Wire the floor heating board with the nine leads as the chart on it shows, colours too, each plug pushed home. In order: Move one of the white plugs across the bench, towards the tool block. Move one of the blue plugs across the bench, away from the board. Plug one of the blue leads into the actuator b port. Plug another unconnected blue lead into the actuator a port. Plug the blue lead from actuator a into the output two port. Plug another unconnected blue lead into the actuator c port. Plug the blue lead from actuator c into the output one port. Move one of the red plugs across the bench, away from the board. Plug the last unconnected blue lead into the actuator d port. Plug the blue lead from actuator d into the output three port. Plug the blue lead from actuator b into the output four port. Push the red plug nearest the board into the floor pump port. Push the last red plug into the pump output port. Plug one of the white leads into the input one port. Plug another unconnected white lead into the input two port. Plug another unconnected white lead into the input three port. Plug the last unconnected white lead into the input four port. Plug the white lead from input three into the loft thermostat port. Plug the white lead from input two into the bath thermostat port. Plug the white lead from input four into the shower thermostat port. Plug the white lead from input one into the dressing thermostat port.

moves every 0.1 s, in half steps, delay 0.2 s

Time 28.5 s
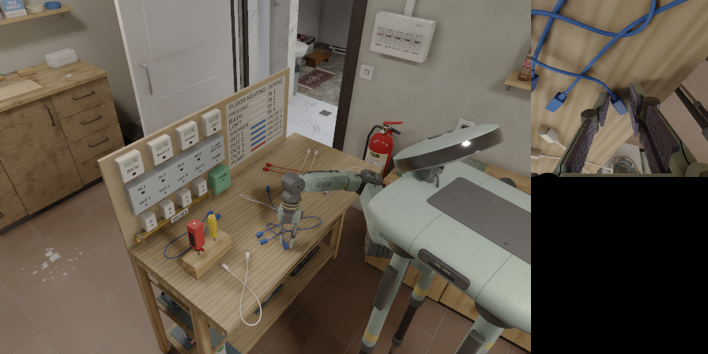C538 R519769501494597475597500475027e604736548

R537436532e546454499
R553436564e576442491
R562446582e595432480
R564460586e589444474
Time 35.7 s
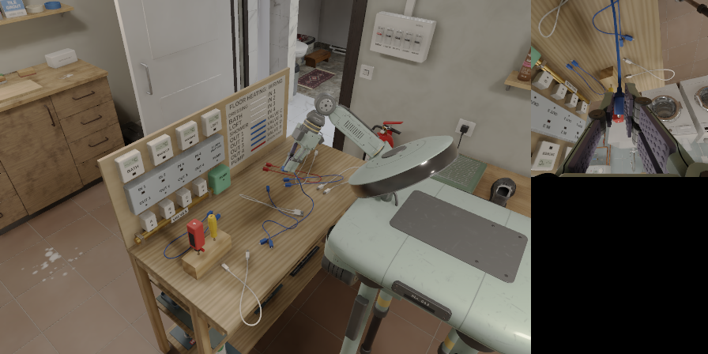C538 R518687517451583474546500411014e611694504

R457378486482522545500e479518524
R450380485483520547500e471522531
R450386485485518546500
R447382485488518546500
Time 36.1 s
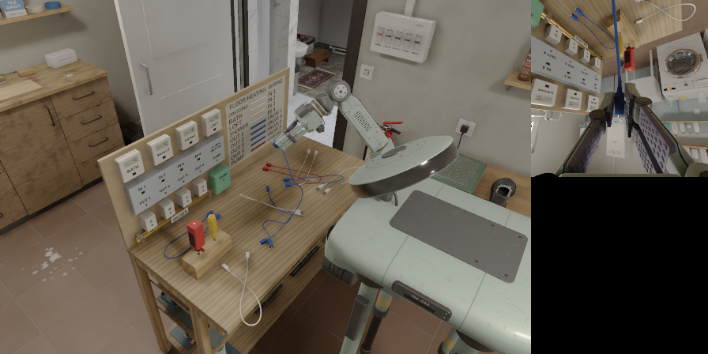C538 R509660514424560474532500405014e608693506

R444384484489516545500
R440388484490512543500e461492520
R438388485491508540500e454486520
R438390485492504537500e452474514
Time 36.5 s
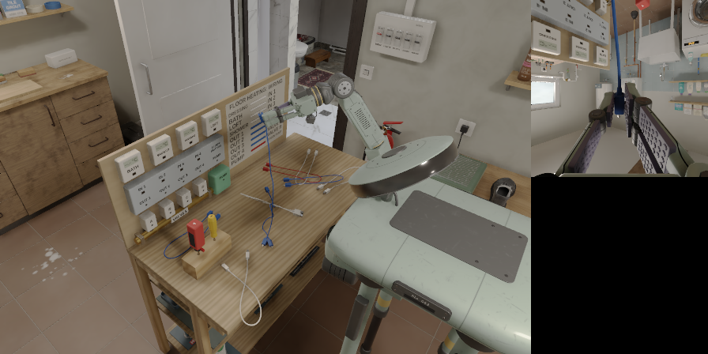C538 R497635510407531480521500402014e603693510

R440396484494502534500e454466508
R445412488496502525500e456466505
R456434491497500518500e463470501
R475464496e478484499
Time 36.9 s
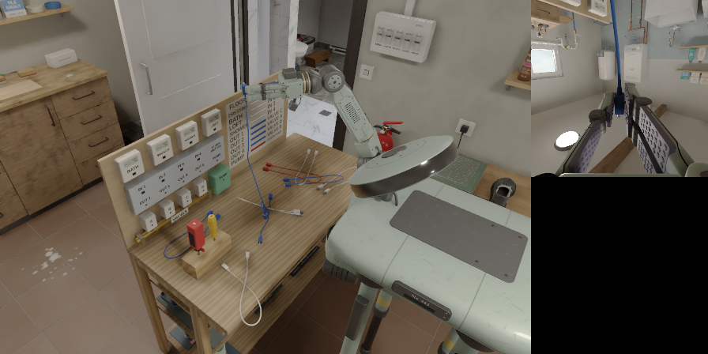C538 R484612506402506482519500402014e592687512

R493488500e493496500
R499496503499502503500
hold
hold
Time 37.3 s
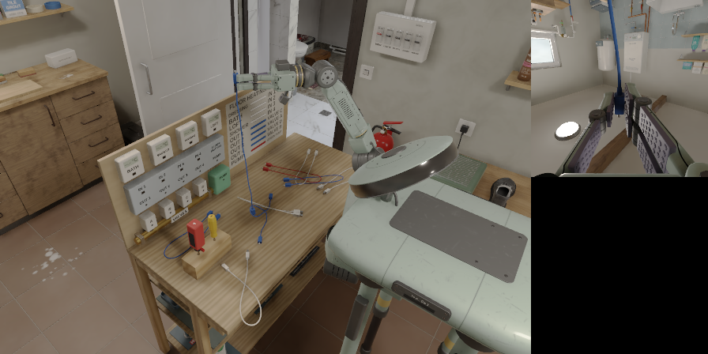C538 R480605505402500482518500402014e587682512

R500502500
hold
hold
hold
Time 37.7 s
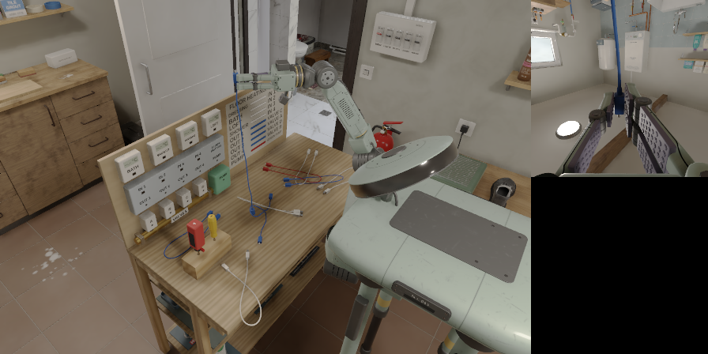C538 R480605505402500482518500402014e587682512

hold
hold
hold
hold
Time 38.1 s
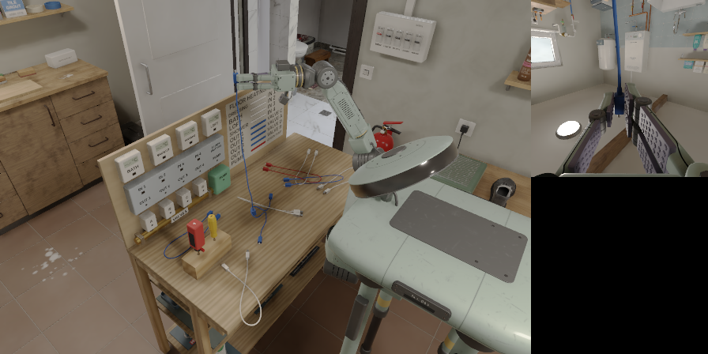C538 R480605505402500482518500402014e587682512

hold
hold
hold
hold
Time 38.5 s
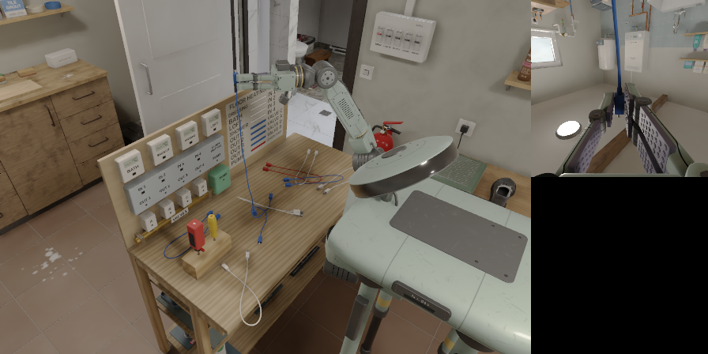C538 R480605505402500482518500402014e587682512

hold
hold
hold
R533494520505514504500
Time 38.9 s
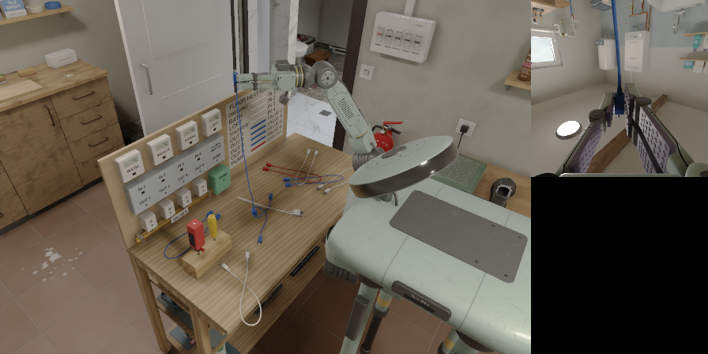C538 R480605505402500482518500402014e587682512

R565490541507528508500
R578488550508534509500e578506464
R573490554508536509500e575506458
R565494559507534508500e565506460
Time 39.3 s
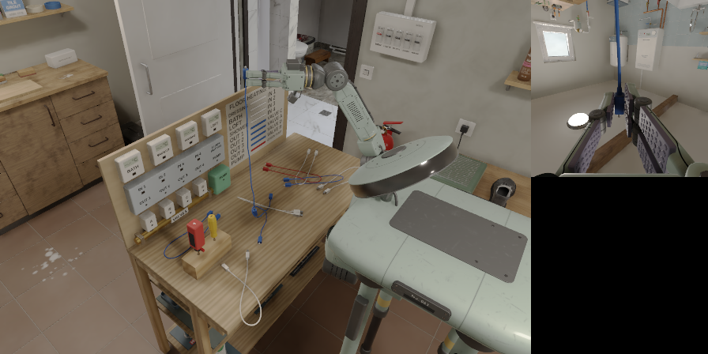C538 R489604511400496496504503400014e594684510

R562498566508534509500e558510464
R552500569508534509500e548510467
R544502576508534509500e543506466
R528506581508534509500
